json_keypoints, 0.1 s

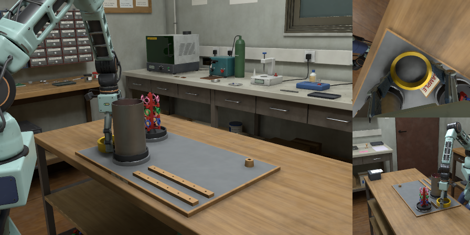R 329 405 31, 0 0 -100, 34 94 0, 108. Base. Camera 215 -782 429, 27 93 -26, 96 -29 -3
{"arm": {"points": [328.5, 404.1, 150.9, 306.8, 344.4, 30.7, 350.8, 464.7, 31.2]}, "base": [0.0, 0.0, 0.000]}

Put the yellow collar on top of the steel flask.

{"arm": {"points": [328.3, 404.0, 167.9, 307.4, 346.3, 47.6, 350.3, 462.9, 48.3]}, "base": [-0.1, 0.0, 0.000]}
